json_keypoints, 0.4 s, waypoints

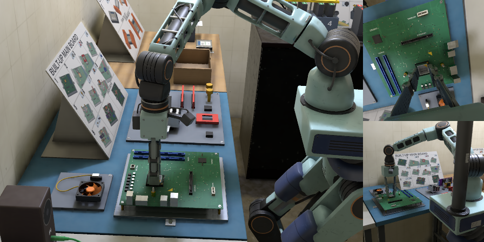R 479 247 50, -1 0 -100, -6 100 0, 31. Base. Camera 344 1208 727, 7 -88 -48, -100 -9 3
{"arm": {"points": [479.7, 246.5, 169.9, 480.7, 221.4, 49.8, 477.4, 272.3, 50.0]}, "base": [0.0, 0.0, 0.000]}

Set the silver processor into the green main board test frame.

{"arm": {"points": [479.7, 246.5, 169.8, 481.1, 214.3, 49.7, 476.9, 279.4, 49.9]}}
